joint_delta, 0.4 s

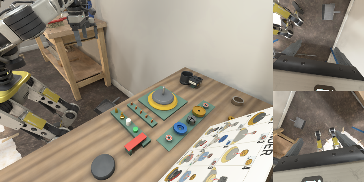R joints 110 4 -83 80 -71 101 -101, 400 53 1028, 0 0 -100, 0 -100 0, 110. L joints 129 62 -116 118 110 -90 -3, 370 260 963, 0 0 -100, 82 57 0, 110. Torso joints 319. Base. Camera 648 -717 1289, 3 78 -63, 100 -5 -1

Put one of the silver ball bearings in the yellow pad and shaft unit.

R498501499498499500497500 L497496500496500501499500 B518500505
